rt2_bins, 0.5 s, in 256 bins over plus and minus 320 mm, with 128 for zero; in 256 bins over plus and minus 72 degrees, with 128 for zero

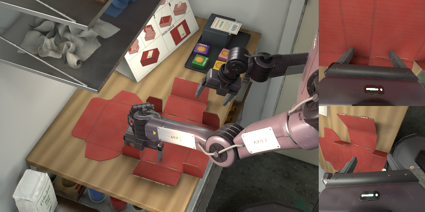R 389 -143 955, 32 0 -95, -92 -24 -31, 92. L 560 73 835, 0 0 -100, -100 1 0, 105. Base. Camera 206 915 2135, 22 -62 -76, -94 -33 0

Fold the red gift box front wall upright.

0 122 133 106 133 136 108 42 128 128 128 128 128 128 11 128 128 128
